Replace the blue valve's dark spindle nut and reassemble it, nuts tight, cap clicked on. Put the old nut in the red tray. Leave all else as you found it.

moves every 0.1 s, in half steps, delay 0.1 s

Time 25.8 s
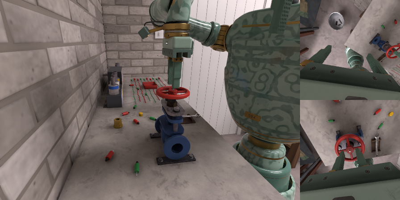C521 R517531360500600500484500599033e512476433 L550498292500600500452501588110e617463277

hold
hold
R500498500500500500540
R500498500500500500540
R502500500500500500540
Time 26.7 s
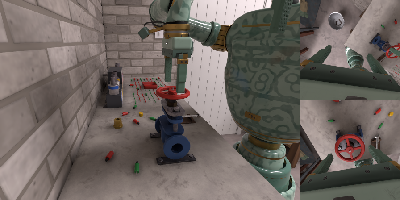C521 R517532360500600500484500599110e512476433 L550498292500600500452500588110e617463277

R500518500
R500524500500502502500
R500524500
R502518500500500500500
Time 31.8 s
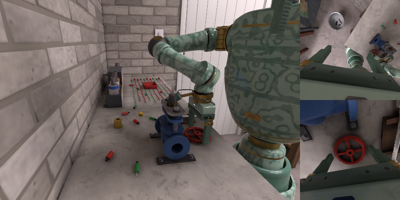C521 R545579375500600500484500599110e510506435 L550498292500600500452501588110e617463277

R498406498
R493398497
R489396494e501442508
R480398491
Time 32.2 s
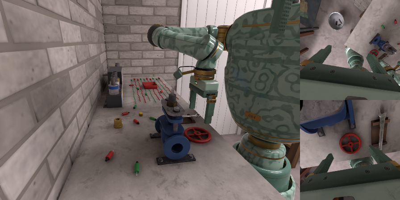C521 R543559375500600500484500599110e509494437 L550498292500600500452500588110e617463277

R472400486
R460406478
R449416471
R436436465500502500500
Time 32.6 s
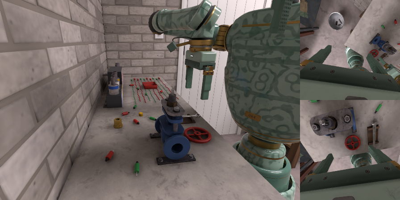C521 R536538371500600500484500599110e510481438 L550498292500600500452501588110e617463277

R423458459
R425482461
R438504467
R461520480
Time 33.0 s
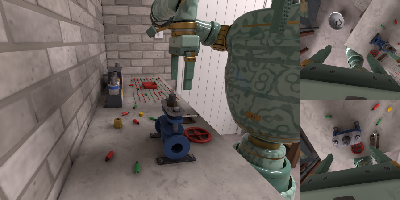C521 R519531362501600500485500599110e512475433 L550498292500600500452501588110e617463277

R482526491
R496520499
hold
hold
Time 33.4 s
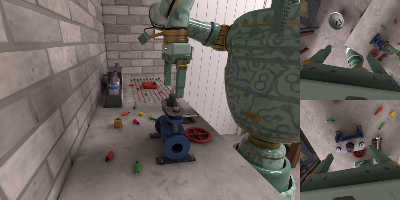C521 R517535360501600500485500599110e512477432 L550498292500600500452501588110e617463277

hold
hold
hold
R502512500500500500460
R502526500500500500460
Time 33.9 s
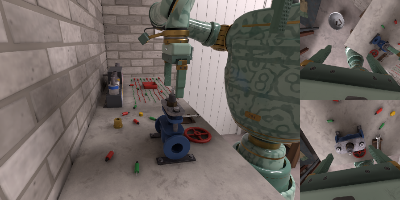C521 R517535360500600500485500599110e512477432 L550498292500600500452500588110e617463277

R500528500500500500460
R500524502500500500462
R502512502
hold
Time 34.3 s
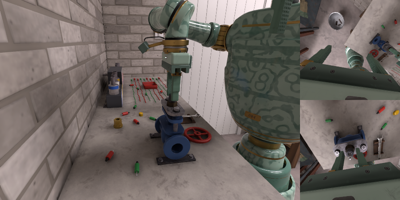C521 R517541360500600500485500599035e511480432 L550498292500600500452500588110e617463277

R500500500
hold
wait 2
R502498502500500500474
hold
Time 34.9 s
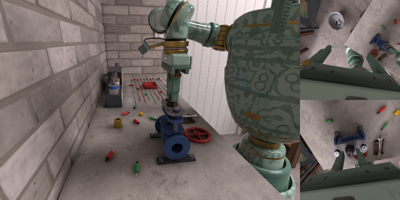C521 R517541360500600500485500599035e511481432 L550498292500600500452500588110e617463277

hold
hold
R500494500
R500482500
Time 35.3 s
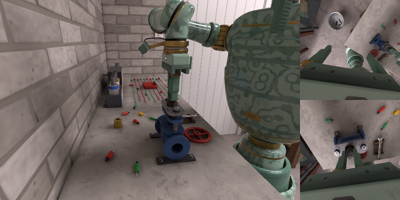C521 R517541360500600500485500599020e511481432 L550498292500600500452500588110e617463277

R502464500
R502444500
R501438506500502500500
R498446516500508500500
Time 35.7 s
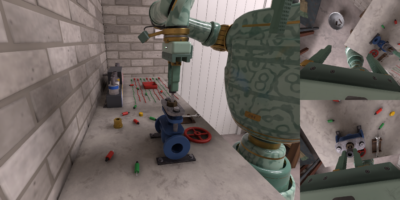C521 R517532360500600500485500599020e512476432 L550498292500600500452501588110e617463277

R494462539500524500500
R486480567500544500500e491500564
R479492588500564500500e489512585
R477500601500580500500
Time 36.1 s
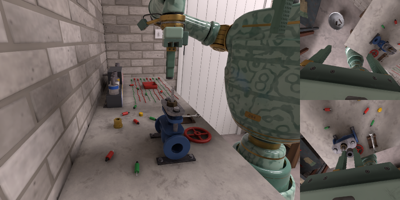C521 R514525374500600500516500599020e511473446 L550498292500600500452500588110e617463277

R477508605500588500500
R478514607502590498500
R477522605502592498500
R477532601500592500500
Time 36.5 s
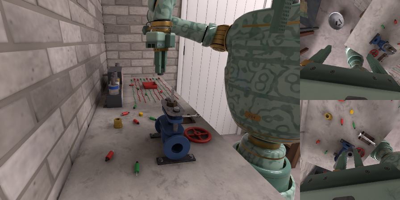C521 R509527393500600500568500573020e512477463 L550498292500600500452500588110e617463277

R478544596500592500500
R481556590502592500500
R482568580502590500500
R484578569500590500500
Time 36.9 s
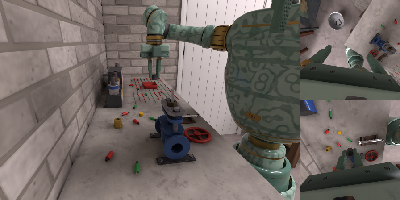C521 R503540416500600500600500504020e518489486 L550498292500600500452500588110e617463277

R487588559500590500500
R489594546500590500500
R493600533500586500500
R496602525500574500500
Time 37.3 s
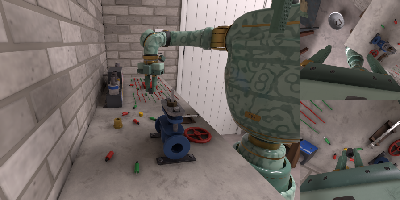C521 R501561426500600500581500441020e523498494 L550498292500600500452500588110e617463277

R496598517500556500500
R499586508498534500500
R500566502498516502500
R500542500
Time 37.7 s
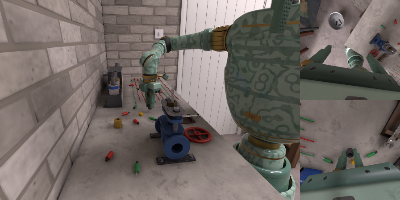C521 R500579429501600500561500421020e524504495 L550498292500600500452500588110e617463277

R500520500
R502506500
hold
hold
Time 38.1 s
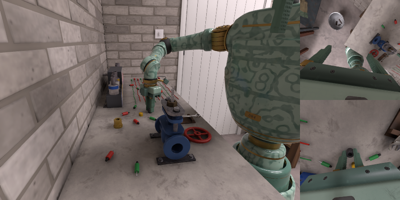C521 R500582429499600500560500420020e524506494 L550497292500600500452500588110e617463277

hold
hold
R502506500500500498515
hold
hold
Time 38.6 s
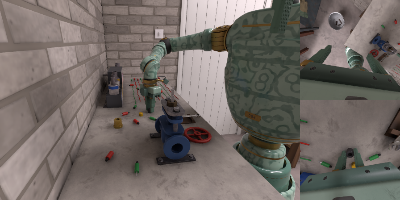C521 R501583429501600500560500420035e524507494 L550498292500600500452501588110e617463277

R500500500
R500492500
R500482500
R500464500
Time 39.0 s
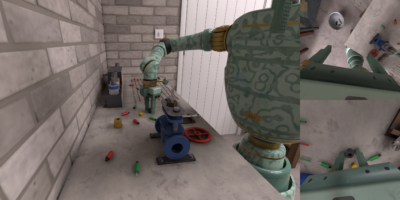C521 R500582429501600500560500420035e524506494 L550497292500600500452501588110e617463277

R502444500500504500500
R503424495500516500500
R504408489500532500500
R507402479502550500500e490468489
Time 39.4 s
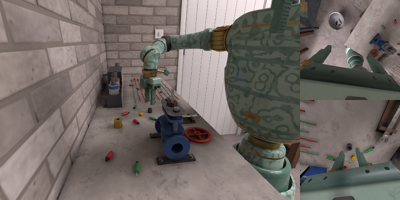C521 R501569428500600499553500415035e524503495 L550498292500600500452501588110e617463277

R509402468502566500500e483468478
R512406456500574500500e474472463
R514414443500576498500
R516424431500578498500
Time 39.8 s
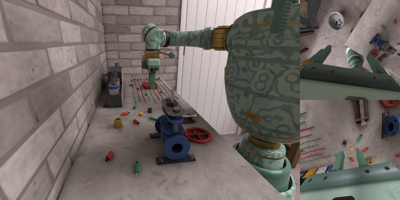C521 R503546418500600500498500400035e519495488 L550498292500600499452501588110e617463277

R518436420500578500500
R521446414500578500500
R520456408500578500500
R522466404500578500500
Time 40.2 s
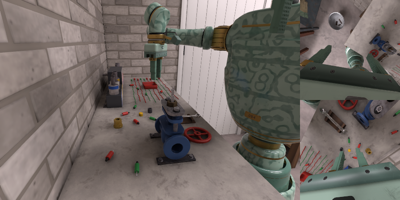C521 R507533399500600500443500418035e511492470 L550497292500600499452501588110e617463277

R523472401500578500500
R523480401498578500500
R523486401498578500500
R523490399498578500500
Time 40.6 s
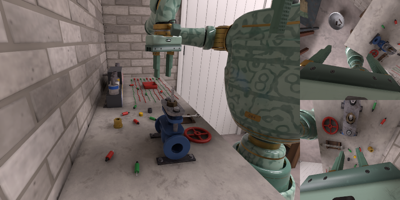C521 R511529380500600500410500457035e508491453 L550498292500600499452501588110e617463277

R523496397498578500500
R523506401498576500500
R522520408498570500500
R515536427498556500500
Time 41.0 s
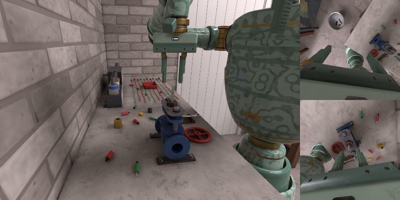C521 R517529358500600501401500514035e510493430 L550498292500600499452501588110e617463277

R509552454498536500500
R503550477498520502500
R501538492498508502500
R502520500
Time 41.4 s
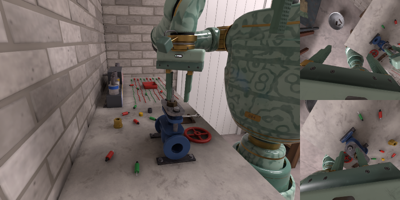C521 R519539349500600501407500538035e514501419 L550498292500600500452501588110e617463277

R500508502
hold
hold
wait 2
R500508500500500500488
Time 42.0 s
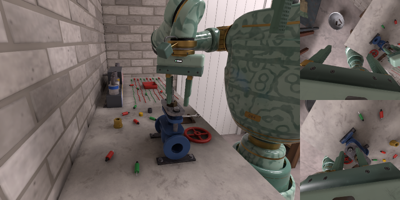C521 R519541349500600500407500537035e514503419 L550498292500600500452500588110e617463277

R498516502
R498518502
R500514500
R502508500
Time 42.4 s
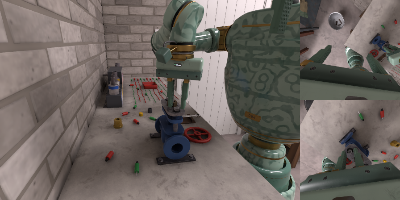C521 R518544349500600500407500537023e514505419 L550498292500600500452500588110e617463277

R502502500500498500500
hold
hold
hold
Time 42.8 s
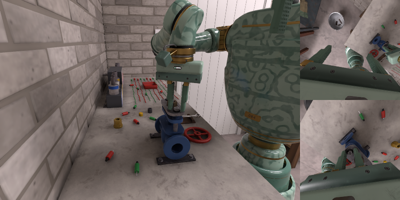C521 R518545349500600500407500537023e514506419 L550498292500600500452500588110e617463277

R500498502500500500476
hold
hold
hold
R500498502500476500500
